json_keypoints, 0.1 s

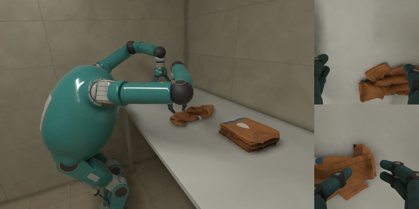R 459 -195 99, 0 0 -100, -100 1 0, 48, tips 0 -34 145, 12 31 146, -12 31 146. L 462 29 167, 0 0 -100, 100 0 0, 126, tips 0 75 145, 12 -74 147, -12 -74 147. Base. Camera -21 -1042 490, 36 87 -34, 91 -40 -5
{"right": {"points": [458.8, -194.7, 219.1, 492.5, -195.5, 99.1, 424.7, -194.8, 99.1], "thumb": [0.0, -34.0, 144.8], "index": [11.5, 31.0, 146.0], "middle": [-11.5, 30.9, 146.0]}, "left": {"points": [462.3, 29.2, 286.7, 534.8, 28.8, 166.4, 388.7, 29.3, 167.0], "thumb": [0.0, 75.1, 145.4], "index": [11.5, -74.0, 146.6], "middle": [-11.5, -74.0, 146.6]}, "base": [0.0, 0.0, 0.000]}

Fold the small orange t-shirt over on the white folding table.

{"right": {"points": [458.7, -190.3, 205.1, 494.8, -191.1, 85.1, 422.5, -190.7, 85.1], "thumb": [0.0, -35.1, 145.9], "index": [11.5, 34.7, 147.0], "middle": [-11.5, 34.7, 146.7]}, "left": {"points": [462.3, 29.2, 286.6, 534.8, 28.8, 166.3, 388.7, 29.4, 167.0]}, "base": [0.0, 0.1, 0.000]}
